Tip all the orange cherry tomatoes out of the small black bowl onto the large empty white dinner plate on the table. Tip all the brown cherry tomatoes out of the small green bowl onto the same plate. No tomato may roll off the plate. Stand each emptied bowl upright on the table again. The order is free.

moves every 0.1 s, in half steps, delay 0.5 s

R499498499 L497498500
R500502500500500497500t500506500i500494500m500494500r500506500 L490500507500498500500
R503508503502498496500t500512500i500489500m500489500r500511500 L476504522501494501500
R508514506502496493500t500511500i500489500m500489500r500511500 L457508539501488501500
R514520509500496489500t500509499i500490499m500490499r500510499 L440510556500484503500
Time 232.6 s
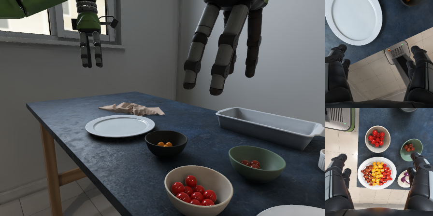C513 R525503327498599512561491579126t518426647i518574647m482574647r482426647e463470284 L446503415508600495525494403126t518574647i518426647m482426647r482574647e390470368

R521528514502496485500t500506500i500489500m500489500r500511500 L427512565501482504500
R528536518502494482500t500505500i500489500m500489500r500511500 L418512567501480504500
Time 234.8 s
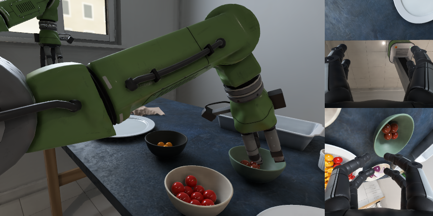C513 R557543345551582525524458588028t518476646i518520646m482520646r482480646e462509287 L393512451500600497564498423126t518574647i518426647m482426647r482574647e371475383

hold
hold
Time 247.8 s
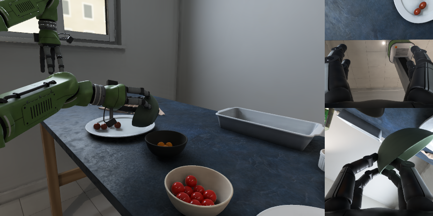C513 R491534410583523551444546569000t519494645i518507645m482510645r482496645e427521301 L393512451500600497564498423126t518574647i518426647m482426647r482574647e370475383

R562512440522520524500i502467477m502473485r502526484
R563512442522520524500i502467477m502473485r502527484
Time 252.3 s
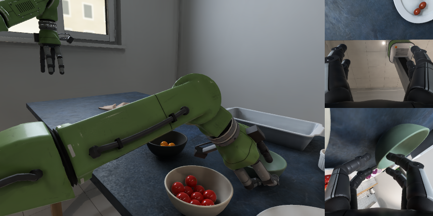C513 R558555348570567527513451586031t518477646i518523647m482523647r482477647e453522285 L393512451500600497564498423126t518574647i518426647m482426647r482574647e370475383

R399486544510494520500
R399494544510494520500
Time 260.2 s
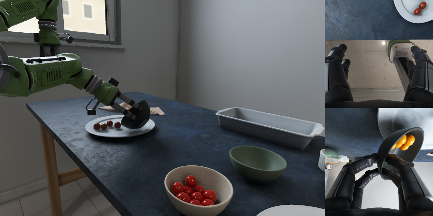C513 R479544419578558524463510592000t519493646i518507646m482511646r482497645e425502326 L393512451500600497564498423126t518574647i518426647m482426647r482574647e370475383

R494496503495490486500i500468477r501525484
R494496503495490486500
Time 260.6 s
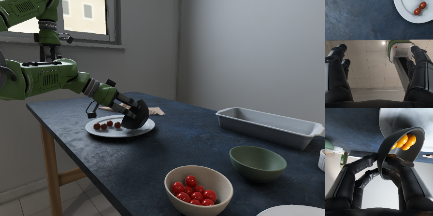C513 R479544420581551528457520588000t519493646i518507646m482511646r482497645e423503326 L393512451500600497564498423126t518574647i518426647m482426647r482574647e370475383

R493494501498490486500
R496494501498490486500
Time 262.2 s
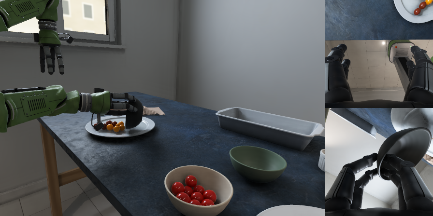C513 R476540424584515552449553568000t519493646i518506645m482511645r482496645e421514316 L393512451500600497564498423126t518574647i518426647m482426647r482574647e370475383

hold
R502496493504504507500
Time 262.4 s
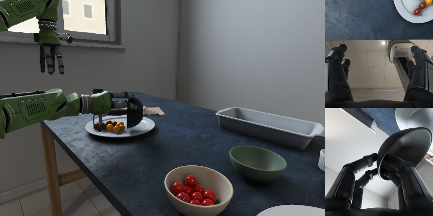C513 R476539424583509555450557565000t519493646i518506645m482510645r482496645e422516314 L393512451500600497564498423126t518574647i518426647m482426647r482574647e370475383

R506494489508508514500
R506494486511512517500
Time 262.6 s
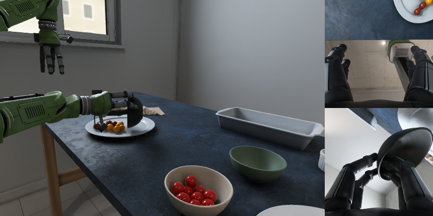C513 R476538424582507558450559563000t519493646i518506645m482510645r482496646e422517312 L393512451500600497564498423126t518574647i518426647m482426647r482574647e370475383

R508496482512516522500
R511494476513518526500i501469479m501473485r501526484
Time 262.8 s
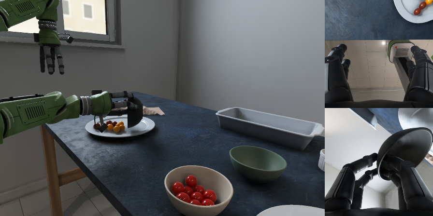C513 R476538424581506558451559563000t519493646i518506645m482510645r482496646e422517312 L393512451500600497564498423126t518574647i518426647m482426647r482574647e370475383

R514494474514518527500
R515496470514520530500
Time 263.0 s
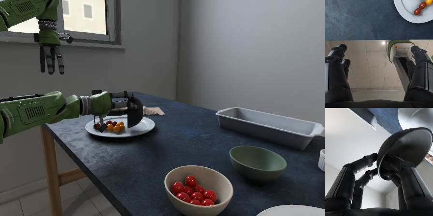C513 R476538424582507557450559564000t519493646i518506645m482510645r482496646e422517312 L393512451500600497564498423126t518574647i518426647m482426647r482574647e370475383

R517498468514520530500
R517498468516520529500
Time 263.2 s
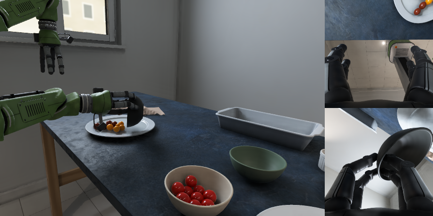C513 R477538423584511554449552568000t519493646i518506645m482510645r482496646e422517313 L393512451500600497564498423126t518574647i518426647m482426647r482574647e370475383

R518498467516520529500
R520500465516520529500
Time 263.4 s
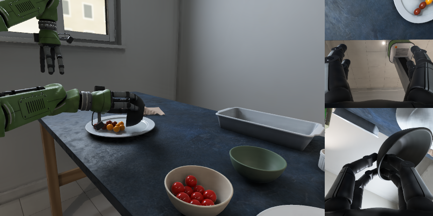C513 R478538421586516549449544574000t519493646i518506645m482510645r482496646e422516313 L393512451500600497564498423126t518574647i518426647m482426647r482574647e370475383

R521502464514520530500
R520502463514520530500
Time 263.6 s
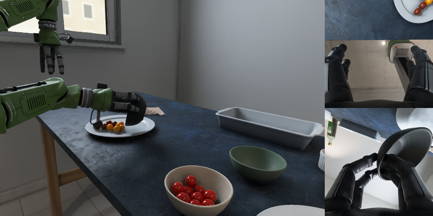C513 R480538418587524544450535580000t519493646i518506645m482510645r482496646e422516313 L393512451500600497564498423126t518574647i518426647m482426647r482574647e370475383

R520500463516518529500
R520504463516518529500
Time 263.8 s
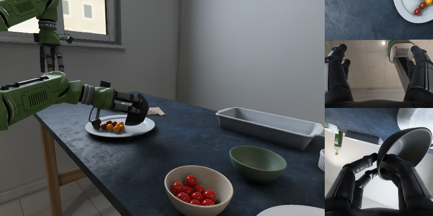C513 R482538414587531539453525585000t519493646i518506645m482510645r482496646e423515312 L393512451500600497564498423126t518574647i518426647m482426647r482574647e370475383

R521504464516520529500
R520504463514520530500
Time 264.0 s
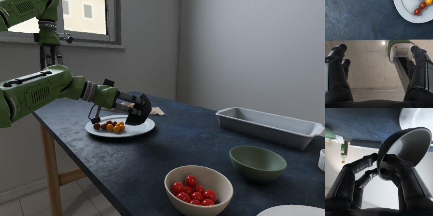C513 R484539411586538535457515589000t519493646i518506645m482510645r482496646e424515312 L393512451500600497564498423126t518574647i518426647m482426647r482574647e370475383

R520506463514520530500
R520506463516520529500
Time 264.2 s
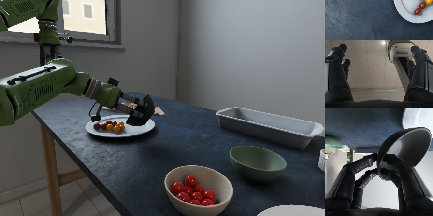C513 R486539407583546531463506593000t519493646i518506645m482510645r482496646e425515311 L393512451500600497564498423126t518574647i518426647m482426647r482574647e370475383

R521508461516520529500
R521508461514520530500
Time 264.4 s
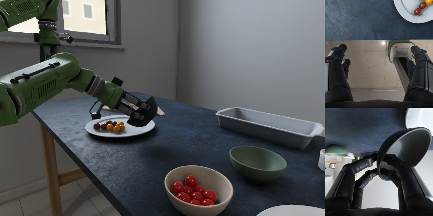C513 R488540403580553528469497595000t519493646i518506645m482510645r482496646e427515309 L393512451500600497564498423126t518574647i518426647m482426647r482574647e370475383

R523508463514520530500
R523510463516520529500
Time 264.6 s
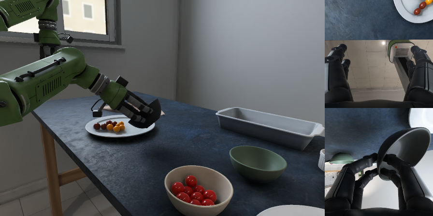C513 R490541400576560526476489597000t519493646i518506645m482510645r482496646e429515308 L393512451500600497564498423126t518574647i518426647m482426647r482574647e370475383

R523514463516518529500
R520518463516518529500
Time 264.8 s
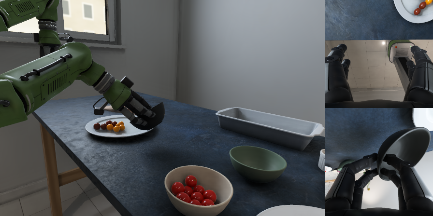C513 R492543396570567524485481597000t519493646i518506645m482510645r482496646e431516307 L393512451500600497564498423126t518574647i518426647m482426647r482574647e370475383

R521518464516520529500
R521530464513518529500
